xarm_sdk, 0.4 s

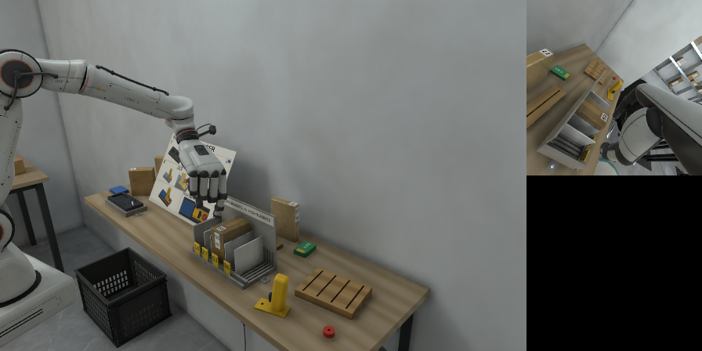R 506 -298 181, -14 2 -99, -27 -96 1, 41, tips 21 23 177, 21 109 178, 9 61 105, -14 57 94, -30 55 85. Base. Camera -246 -979 643, 79 51 -35, 54 -84 -3
arm.set_servo_cartesian([505.6, -297.9, 181.1, 179.2, 7.9, -15.5])
arm.set_gripper_position(253)
arm.move_thumb(21.1, 23.4, 176.8)
arm.move_index(20.9, 109.2, 178.1)
arm.move_middle(9.2, 61.4, 104.9)
arm.move_ring(-13.9, 56.9, 93.6)
arm.move_little(-30.5, 55.4, 84.8)
base.move(0.0, 0.0, 0.0)

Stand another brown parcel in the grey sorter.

arm.set_servo_cartesian([505.8, -297.2, 181.2, 178.9, 7.9, -15.5])
arm.set_gripper_position(252)
arm.move_thumb(21.2, 23.1, 176.8)
arm.move_middle(9.2, 61.9, 104.4)
arm.move_ring(-13.8, 56.7, 92.8)
arm.move_little(-30.2, 55.3, 84.9)
base.move(44.7, 95.5, 0.1)
